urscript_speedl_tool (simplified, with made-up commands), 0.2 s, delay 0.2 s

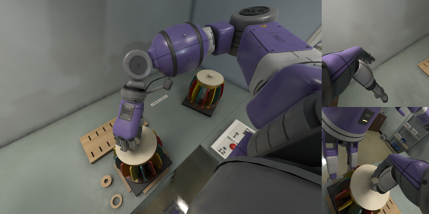R -76 358 168, 0 100 -2, -31 -2 -95, 14, tips 15 32 124, 21 61 126, 4 61 125, -12 56 122. L -461 145 44, 0 100 0, 65 0 -76, 96, tips 15 12 123, 21 -106 124, 4 -106 125, -13 -107 122. Base. Head -41 49. Camera 557, 0 76 65, 100 0 0

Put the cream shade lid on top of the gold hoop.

right: speedl(in_tool([-0.001, 0.001, -0.012, 0.00, 0.00, 0.00]), a=5)
right: rq_move(211)
right: set_thumb([-0.004, -0.033, 0.008])
right: set_index([0.001, 0.029, 0.005])
right: set_middle([-0.001, 0.021, 0.005])
right: set_ring([0.000, 0.008, 0.000])
left: speedl(in_tool([0.000, 0.000, 0.000, 0.00, 0.00, 0.00]), a=5)
left: rq_move(0)
left: set_thumb([0.000, 0.000, 0.000])
left: set_index([0.000, 0.000, 0.000])
left: set_middle([0.000, 0.000, 0.000])
left: set_ring([0.000, 0.000, 0.000])
set_base([0.000, 0.000, 0.00])
set_head([0.00, 0.00])
